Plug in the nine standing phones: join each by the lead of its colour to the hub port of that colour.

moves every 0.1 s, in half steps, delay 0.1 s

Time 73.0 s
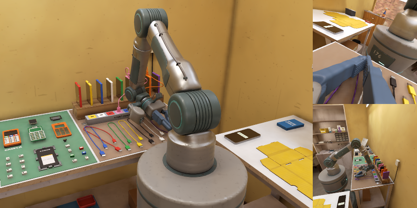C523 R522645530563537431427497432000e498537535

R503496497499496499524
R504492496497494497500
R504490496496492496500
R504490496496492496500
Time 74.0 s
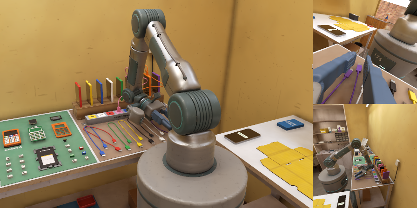C523 R522643530568532434431498427024e496537534

hold
R501512494
R499526496
R499530496
R500524497
R502516499
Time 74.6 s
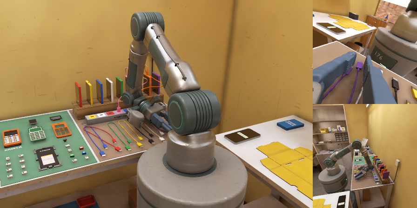C523 R522648529568532434431497428024e494541536

R502512499
hold
hold
hold
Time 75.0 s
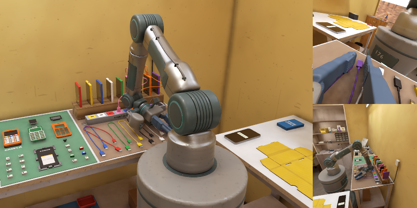C523 R522649529568532434431499428023e494542536

hold
R500510503498498504477
hold
hold
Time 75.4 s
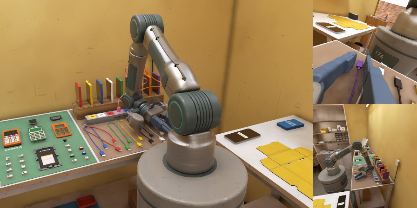C523 R522649529569531434431500428023e494543536

R500510500
hold
hold
hold
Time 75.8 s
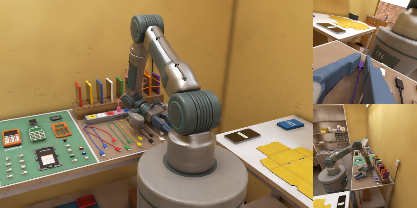C523 R523649529569531434431500427012e494543537

hold
R494504497500500506500
R494496497
R494482500502502509500
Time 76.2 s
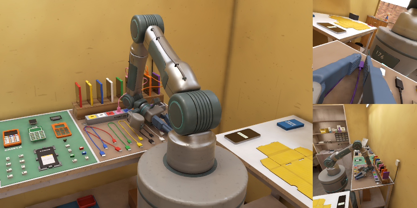C523 R522649530568533435431498427000e494542536

R497470503505504509500
R498470507508504509500
R500484503504502507500
hold
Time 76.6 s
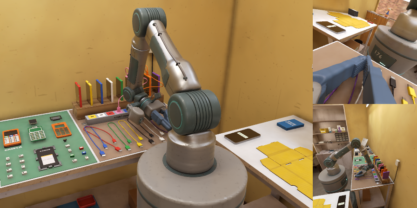C523 R521644531565538435430497429000e497535533

hold
R505496496497500497524
R506494495496498495500
R509492495495496494500
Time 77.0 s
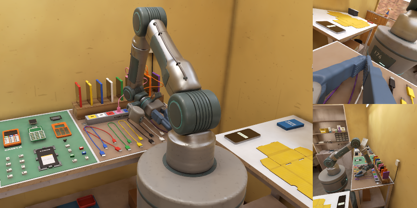C523 R522644530566537434430497429016e497536533

R509492495495496494500
R506496495498498494500
hold
hold
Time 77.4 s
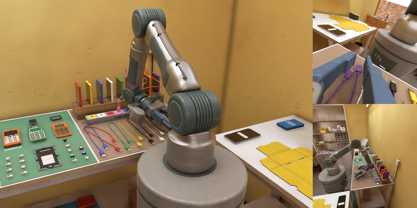C523 R523644530568533435431498427024e496537534

hold
R500512497
R497526497498498501500
R499528498
R502522499
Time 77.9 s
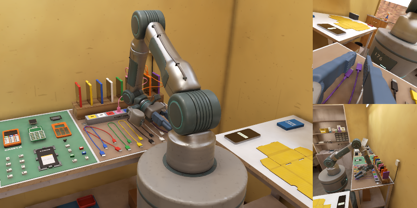C523 R522647529569532435432497427024e495540535

R503516498
R502512499
R500512500
hold
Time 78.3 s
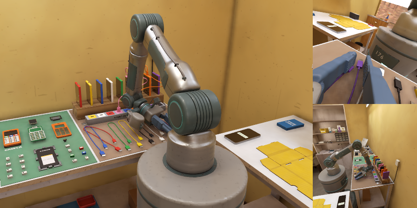C523 R523649529569532435432498427023e494542536

hold
hold
hold
R500510500498498504477
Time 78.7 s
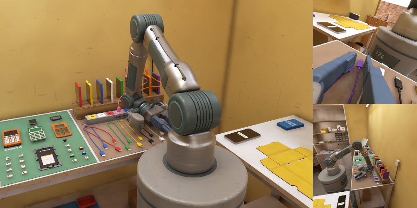C523 R523649529569532435432499427023e494542536

hold
hold
R496510498498500507500
hold
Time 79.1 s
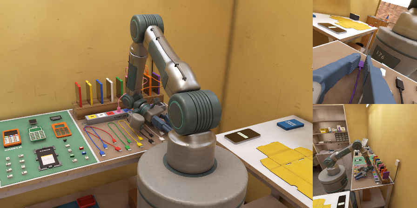C523 R523649530570531435432499427012e494542536

hold
hold
hold
R496502498
R496494498
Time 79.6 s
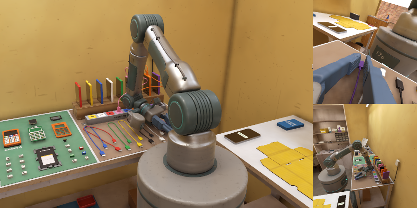C523 R523649530569532435432498427012e494542536

R494482500502502506500
R498470501506504511500
R499470506509506511500
R501484504
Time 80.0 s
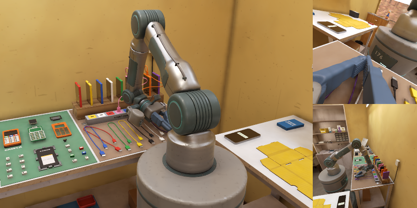C523 R522645530566538435431497428000e497536533

hold
hold
hold
R505496496497498497524
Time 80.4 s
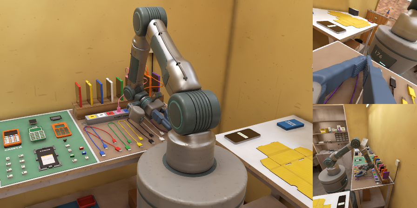C523 R522645531565539435430497429000e497535533

R506494495496496495500
R508492494495494494500
R508492494495494494500
R505494493496496495500
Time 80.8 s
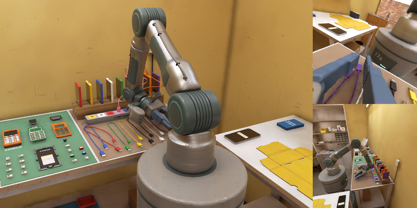C523 R523643530569534436433497426024e496536533

hold
hold
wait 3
R499514498500498500500
R499528498
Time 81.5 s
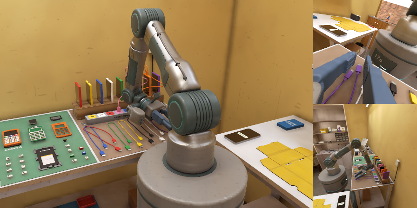C523 R523643530570533436433497426024e495537534

R499530498500498500500
R502522499
R500516497
R502512499
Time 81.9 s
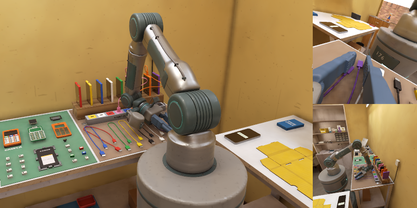C523 R523649530571532437434498425024e493541536

R502512499
hold
hold
hold
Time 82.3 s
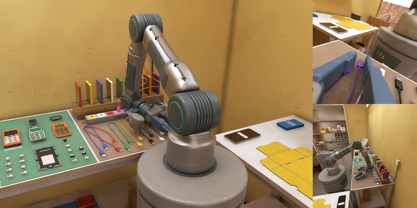C523 R523649530571532437434500425023e493542536

R502512499497500505476
hold
hold
hold
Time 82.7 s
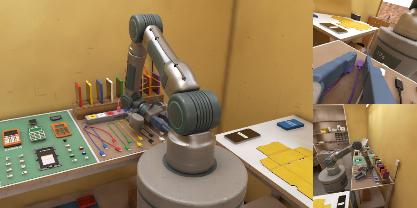C523 R523649530571531437434500425014e494542536

hold
hold
hold
R502502496500500503500
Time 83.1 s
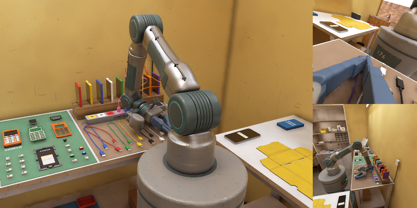C523 R523650530571532437434498425000e493543536

hold
hold
R502498499500500500500
hold
hold
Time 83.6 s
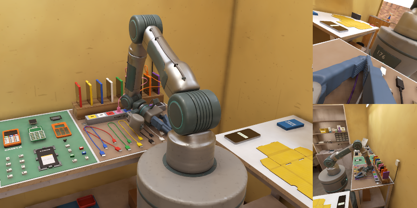C523 R523650530571532437434498425000e493543536

hold
hold
R502498499500500500523
hold
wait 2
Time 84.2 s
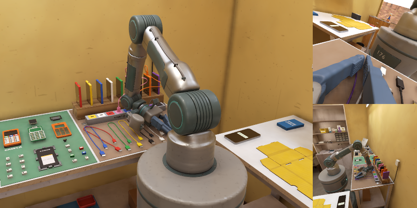C523 R522650530571531437434498425020e493543536

hold
R504500499
hold
hold
R504496499
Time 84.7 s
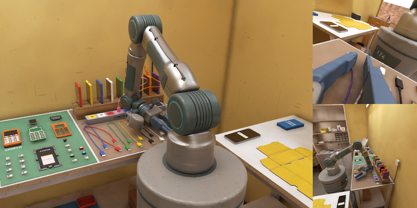C523 R522650530571532437434498425021e493543536

R504492499501500502503
R507486499501496502500
R508480501500492500500
R514480505502482499500
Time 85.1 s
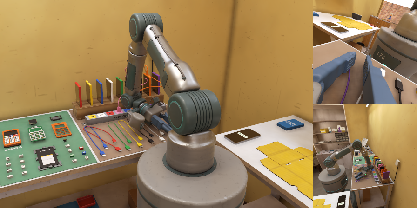C523 R523648530572532439436498423024e493540535

R519482506503474500500
R526486506501466502500
R529488508500464500500
R528492509498466501500
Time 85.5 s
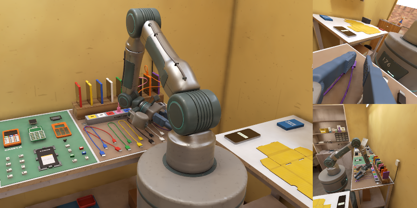C523 R528645532583533456454499411024e490535530

R524492509498470501500
R517492506498476501500
R511494503500484500500
hold
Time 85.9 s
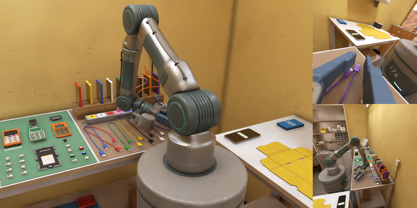C523 R531644533590533470469497405024e489533527

R504498499
hold
hold
R502512500496514501497
R502524501494524499500
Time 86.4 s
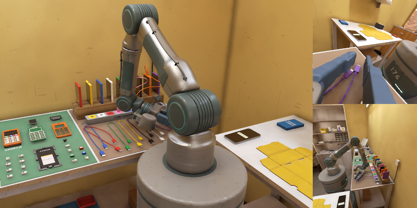C523 R531645533589533468467497406023e489534528

R505526503494520500500
R504520501
R501514496
R501512498
